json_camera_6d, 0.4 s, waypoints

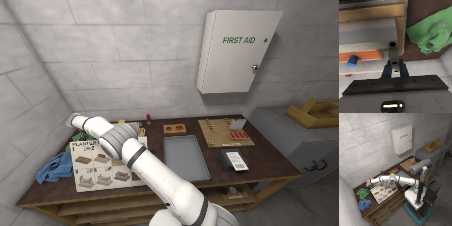R -488 120 789, -5 35 93, -100 5 -8, 19. Base. Head -5 36. Camera 704, 0 -81 -59
{"arm": {"position": [-0.488, 0.120, 0.789], "rotation": [0.074, 0.935, -0.346, -0.996, 0.051, -0.076], "gripper": 0.019}, "base": [0.000, 0.000, 0.000], "head": [-0.086, 0.627]}

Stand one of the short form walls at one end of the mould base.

{"arm": {"position": [-0.487, 0.134, 0.799], "rotation": [0.072, 0.935, -0.347, -0.996, 0.052, -0.066], "gripper": 0.000}, "base": [0.000, 0.000, 0.000], "head": [-0.070, 0.632]}
